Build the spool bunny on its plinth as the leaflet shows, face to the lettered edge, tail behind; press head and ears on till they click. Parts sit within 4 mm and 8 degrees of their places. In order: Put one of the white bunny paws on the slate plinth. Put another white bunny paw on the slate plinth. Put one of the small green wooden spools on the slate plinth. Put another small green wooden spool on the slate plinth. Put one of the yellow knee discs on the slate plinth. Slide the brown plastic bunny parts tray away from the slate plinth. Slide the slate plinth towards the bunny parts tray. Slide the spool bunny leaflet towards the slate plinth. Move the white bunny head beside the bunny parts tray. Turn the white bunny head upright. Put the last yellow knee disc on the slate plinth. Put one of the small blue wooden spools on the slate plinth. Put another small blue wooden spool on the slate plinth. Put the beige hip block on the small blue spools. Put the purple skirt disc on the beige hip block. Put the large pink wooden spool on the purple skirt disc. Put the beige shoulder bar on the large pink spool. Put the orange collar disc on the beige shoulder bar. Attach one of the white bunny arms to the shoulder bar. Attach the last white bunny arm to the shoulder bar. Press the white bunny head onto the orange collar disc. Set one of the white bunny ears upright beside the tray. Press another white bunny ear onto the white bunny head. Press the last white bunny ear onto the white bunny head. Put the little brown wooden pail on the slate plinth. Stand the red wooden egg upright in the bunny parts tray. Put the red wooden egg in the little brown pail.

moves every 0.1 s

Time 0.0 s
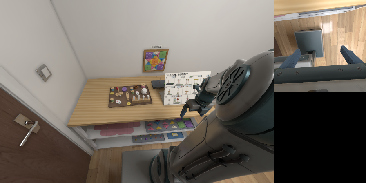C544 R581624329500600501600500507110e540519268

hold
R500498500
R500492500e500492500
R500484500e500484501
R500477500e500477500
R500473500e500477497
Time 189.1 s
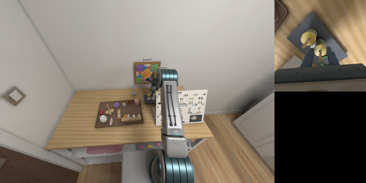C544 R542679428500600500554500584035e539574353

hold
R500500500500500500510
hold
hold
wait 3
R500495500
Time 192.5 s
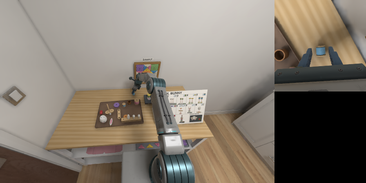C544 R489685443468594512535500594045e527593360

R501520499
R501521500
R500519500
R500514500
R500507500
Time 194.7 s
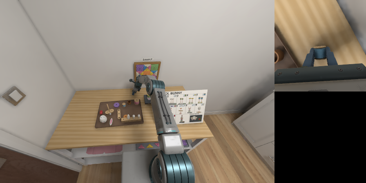C544 R489691443468594512535500594029e528597360

R509478497497498491500
R513479496495496486500
R517484493494495484500
R519487494494495482500
R520486494495495481500
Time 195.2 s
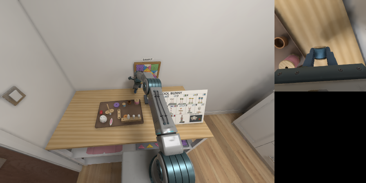C544 R496682441489599503529500596029e521593359

R519487493495494481500
R519486494495494481500
R520486494495495481500
R519486494495495481500
R519486494495495481500
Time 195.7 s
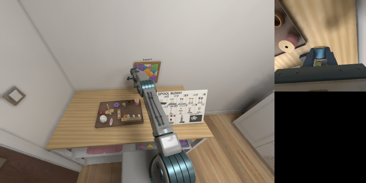C544 R506674438521598496521500598029e513596358

R519485494496494480500
R519484495497494480500
R519484494497495481500
R519484495497495481500
R519484495498495481500
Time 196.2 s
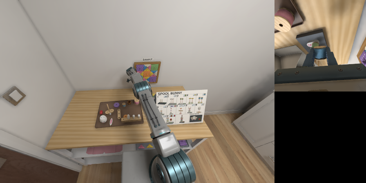C544 R515667435552585494512500599029e506598356

R518484495498495480500
R518483495498495480500
R518483496499494480500
R518482496499494481500
R517482496500495481500
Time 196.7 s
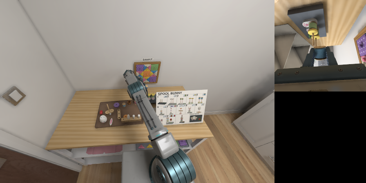C544 R524659433578563498502500600029e498596353

R517482496500495481500
R515485497500495481500
R514488497500495483500
R510498498500497488500
R506505498501498493500
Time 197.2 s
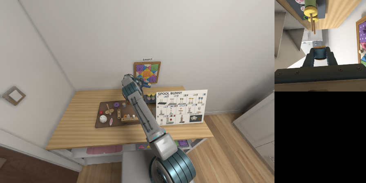C544 R532652431593538505495500600029e492595350

R503508499500499496500
R502505499
R501502500
hold
hold
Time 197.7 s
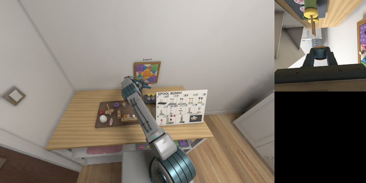C544 R532655431594534505494501600029e491598350

R501505493e493497495
R501510488
R501514488
R501516494
R501516498
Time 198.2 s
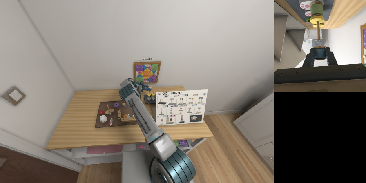C544 R533659427594534505494501600029e489597348

R500512499
R500509500
R500509500
R500512500
R501514500
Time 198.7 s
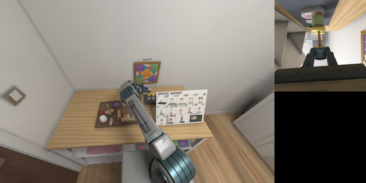C544 R533665427594534505494501600029e489601349

R501519499
R501523499
R501521499
R501514500
hold
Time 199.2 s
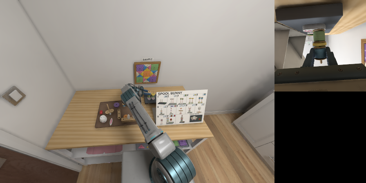C544 R533674427594534505494500600029e489608350

R501502500
hold
R500502499500500500500
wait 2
R501502500500500500510
hold
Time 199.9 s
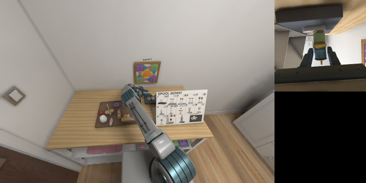C544 R533675427594534506494500600039e489609350

hold
hold
hold
hold
R500494500
R500487500
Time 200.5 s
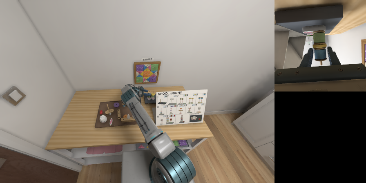C544 R533674427594534506494500600039e489609350

R500480500
R499475499500500501500
R494468498500501504500
R487465496499501507500
R478475492499502512500
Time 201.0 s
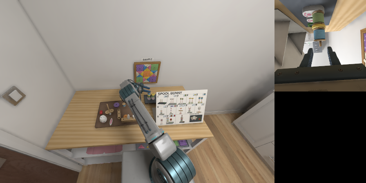C544 R531661426592539505495500600039e489596348

R470491488499503516500
R467504487500504518500
R466511487500504518507
R466514487500504518500
R465514487500503519500
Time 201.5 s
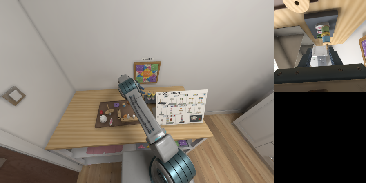C544 R515662420577563500500500600046e489585345

R465514487500503519500
R465514487500503519500
R465514487500504519500
R465513487501504519500
R465512487501504519500
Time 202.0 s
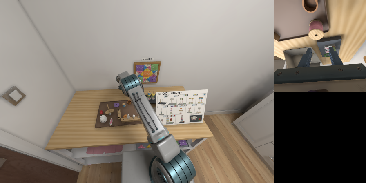C544 R497669414553585497506500600046e492577343

R464513487501503519500
R464512488502503519500
R464512488502503519500
R464511488502504519500
R464512488502504519500
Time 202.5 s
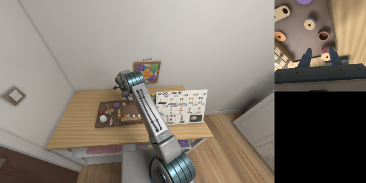C544 R479675407523597498511500599046e496571342

R467512489502503518500
R470513490502502516500
R480515493501502511500
R489516497
R496512498500500502500
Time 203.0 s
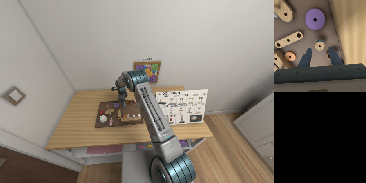C544 R466682404501600500515500599046e499570343

R498508499500500501500
hold
hold
hold
hold
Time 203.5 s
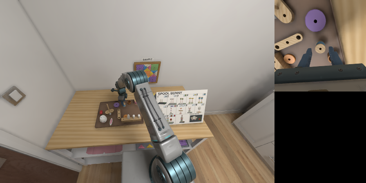C544 R466684403500600500515500599046e499571344

R501509500
R502518499
R502523499
R501519500
R500511500
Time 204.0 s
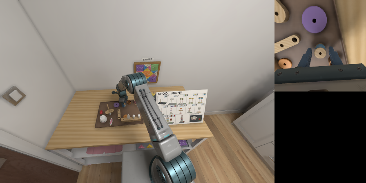C544 R466692403500600500515500599046e498576346

hold
hold
R500499500500500501460
R500500500500500500460
R500500500500500500469
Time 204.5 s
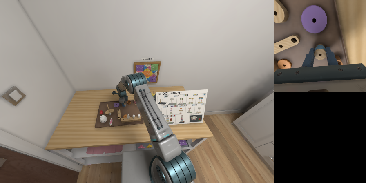C544 R466692403500600500515500599030e498576346

hold
hold
hold
R500494500
R501487500
R505476502
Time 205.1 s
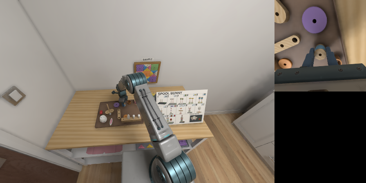C544 R466690403500600500515500599030e499575345

R512469504e508479493
R526468509
R540472513
R550477516
R552478518
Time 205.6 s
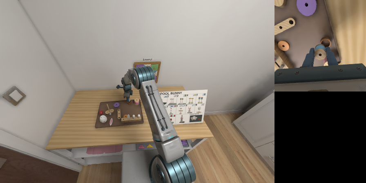C544 R478677407500600500515500599030e508565344

R551479517
R551480517
R552480517
R552480517
R552480517
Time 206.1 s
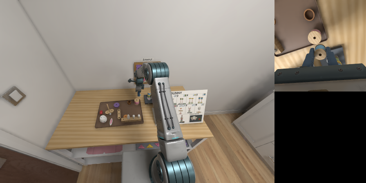C544 R507666417500600500515500599030e523561345

R552480517
R552480517
R551480517
R549482516
R544486515
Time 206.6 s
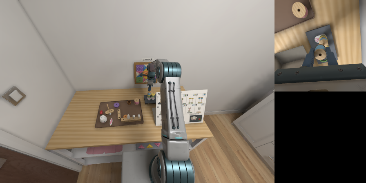C544 R530657424500600500515500599030e537561346

R530497510
R516507505
R506510501500500500500
R503506501
hold
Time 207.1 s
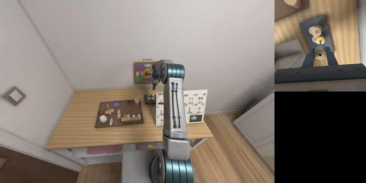C544 R541657428500600500515500599030e541564348

hold
R500500500
hold
hold
R500507500
R500513499
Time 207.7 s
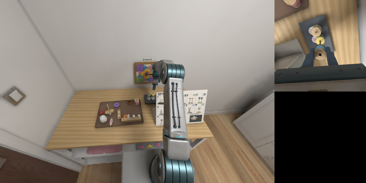C544 R541658428500600500515500599030e541564348

R500515499
R500510500
R500508500
R500508500
R500511499
